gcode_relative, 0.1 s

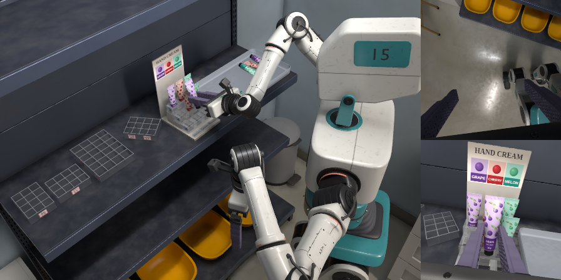R 578 -108 1134, 86 -38 -34, -41 -91 -1, 26. L 270 331 1106, 0 0 -100, 0 -100 0, 128. Base. Camera 93 974 2079, 27 -66 -70, -94 -33 -4

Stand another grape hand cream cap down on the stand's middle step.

T1 G91 G1 X13.0 Y5.5 Z-4.0 A-0.9 B-2.1 C0.1 S16.6
